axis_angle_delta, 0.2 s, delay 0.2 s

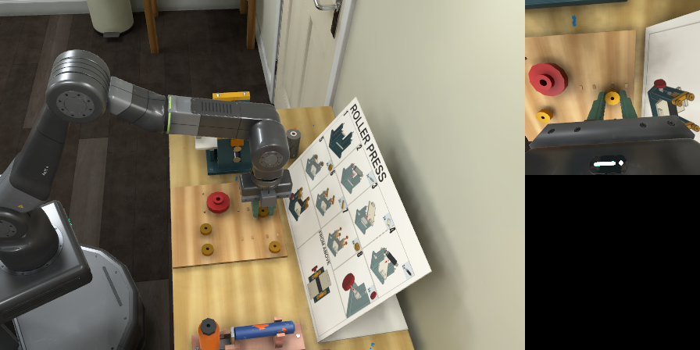R 573 -315 24, 0 0 -100, 93 -37 0, 26. Base. Camera 198 -833 937, 37 52 -77, 85 -52 5

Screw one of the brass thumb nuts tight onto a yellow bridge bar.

position: 0.4 1.1 4.4; rotation: 0.02 0.03 1.00 3.5; gripper: 0.0
base: 0.0 0.0 0.0
